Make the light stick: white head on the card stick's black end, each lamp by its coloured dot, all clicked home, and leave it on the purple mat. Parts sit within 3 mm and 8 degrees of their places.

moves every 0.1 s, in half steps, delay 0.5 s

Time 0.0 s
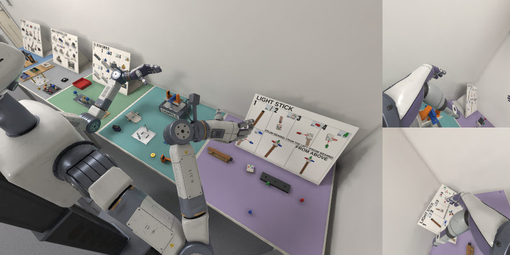C550 R533611352545536582587502451096t515488623i521606624m504606625r487607622l472604602e497643260 L439638463579511440441537428096t515512623i521394624m504394625r487393622l472396602e347677413

hold
Rm500498500
Ri498500500m500481499r500489501l500498501
Ri496500500m500456485r500458494l502476507
Ri495500500m502446462r502437467l506446496
Rm502461457r503451448l507440468
Ri498500500m502484471l504464455
Rl501491466
Rm500499494l500501488
Rm500500495r500501495l501500495
Rl501500497 Lm500502500
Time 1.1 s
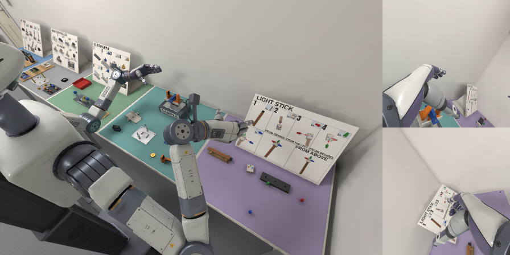C550 R533611352545536581587502451075t515488623i516605624m505551598r489548601l476560605e497643260 L439638463579511440441537428096t515512623i521394624m504394625r487393622l472396602e347677413

Rl500501497 Li498500500m500519499r500511501l500502501
Li496500500m500544485r500542494l502524507
Li495500500m502554462r502563467l506554496
Lm502539457r503549448l507560468
Li498500500m502516471l504536455
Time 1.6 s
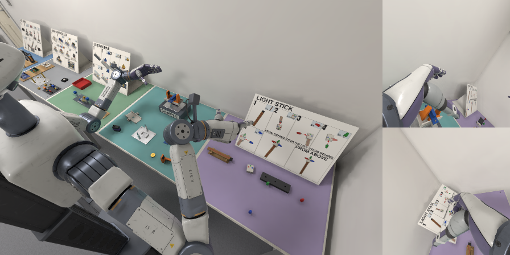C550 R533611352545536581587502451072t515488623i515606624m506543575r490540568l479538562e497643260 L439638463579511440441537428096t515512623i521394624m504394625r487393622l472396602e347677413

Ll501509466
Lm500501494l500499488
Lm500500495r500499495l501500495
R500496500 L500496500l501500497
R500486500e500486500 L500486500l500499497e500486500
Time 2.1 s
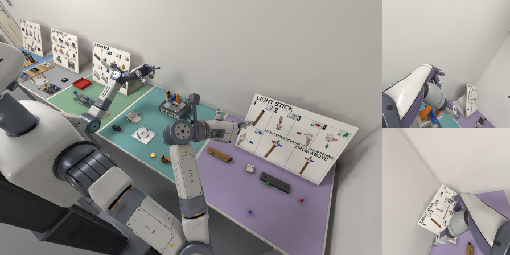C550 R533611352545536581587502451072t515488623i515606624m506543574r490540566l479539560e497643260 L439638463579511440441537428072t515512623i516396624m506455584r490460579l478460585e347677413

R500474500e498474500 L500474500e500472500
R500462500e498462500 L500462500e500460500
R498452500e502452500 L500452500e500456502
R500444500e506446501 L500444500e501454504
R500450500e504452501 L500450500e500456502
